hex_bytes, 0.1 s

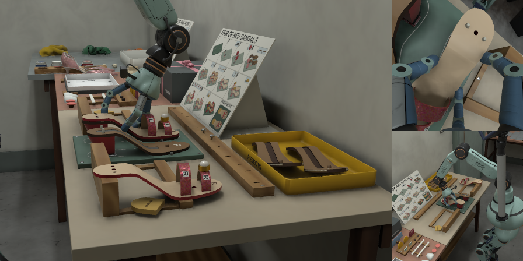R -187 323 1246, -51 84 -17, -35 -2 94, 79, tips 0 -43 147, 43 24 147, -42 27 146. Base. Camera 377, 0 27 96, 100 -1 0

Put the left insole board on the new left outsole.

80080080080080080058B80077C80C83C8438027C284B803800800800
